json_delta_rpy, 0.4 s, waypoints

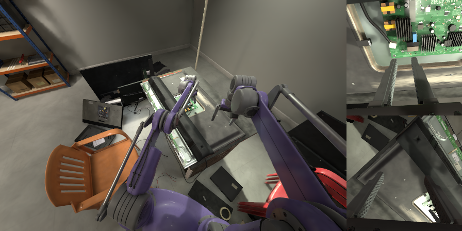R 450 -108 318, 0 0 -100, 0 100 0, 80. L 757 84 105, 18 -18 -97, 70 71 0, 27. Camera 27 23 846, 57 19 -80, 32 -95 0

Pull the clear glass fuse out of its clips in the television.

{"right": {"position": {"x": 0.4, "y": 0.0, "z": 0.2}}, "left": {"position": {"x": 14.6, "y": -9.3, "z": -54.0}, "rotation": {"roll": 0.0, "pitch": 0.0, "yaw": -0.5}}}
